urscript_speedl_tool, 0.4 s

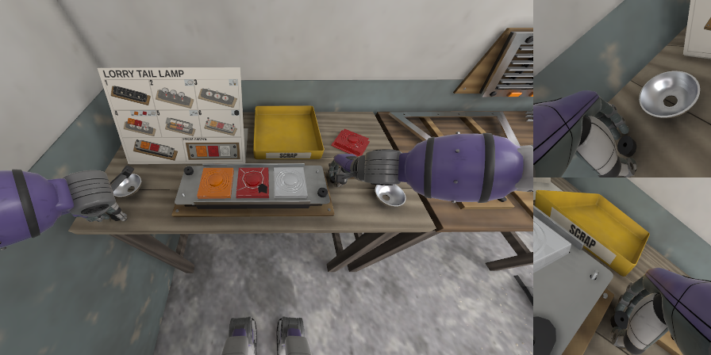R 226 512 357, 0 100 0, -6 0 100, 20, tips 16 32 122, 23 68 125, 6 67 123, -10 40 63. L -439 511 231, 0 100 0, 97 0 -25, 36, tips 15 -21 124, 23 -73 126, 6 -72 125, -10 -40 66. Base. Head 0 54. Camera 511, 0 81 58, 100 0 0

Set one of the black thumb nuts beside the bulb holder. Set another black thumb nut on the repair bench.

speedl(in_tool([0.000, 0.001, -0.138, 0.00, 0.00, 0.00]), a=5) # right
rq_move(153) # right
set_thumb([-0.003, -0.031, 0.008]) # right
set_index([0.001, 0.014, 0.003]) # right
set_middle([0.001, 0.015, 0.007]) # right
set_ring([0.000, 0.000, 0.004]) # right
speedl(in_tool([0.000, 0.001, -0.139, 0.00, 0.00, 0.01]), a=5) # left
rq_move(160) # left
set_thumb([0.000, 0.000, 0.000]) # left
set_index([0.000, 0.000, 0.000]) # left
set_middle([0.000, 0.000, 0.000]) # left
set_ring([0.000, 0.000, 0.000]) # left
set_base([0.000, 0.000, 0.000])
set_head([0.00, 0.00])
